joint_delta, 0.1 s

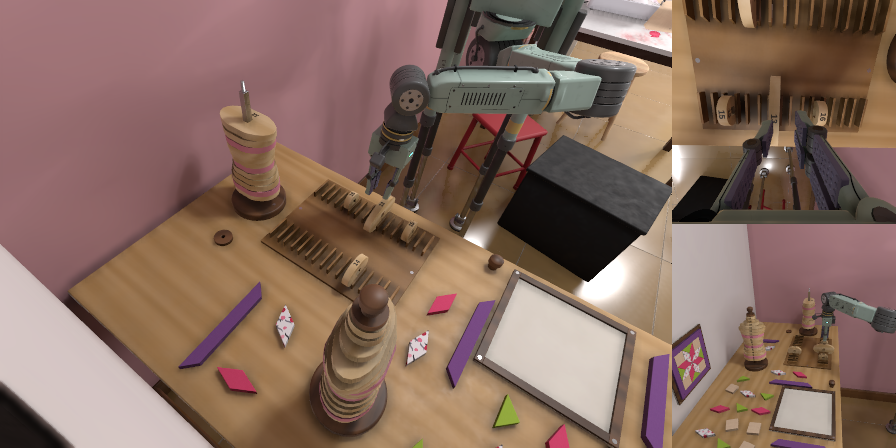R joints -42 106 88 108 -106 -83 121, 694 -126 110, 3 -6 -100, -12 -99 5, 27. Torso joints 593. Base. Camera 1310 16 695, -61 -24 -76, -43 90 6

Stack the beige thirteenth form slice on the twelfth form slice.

R514500524481502478536500 B500500500
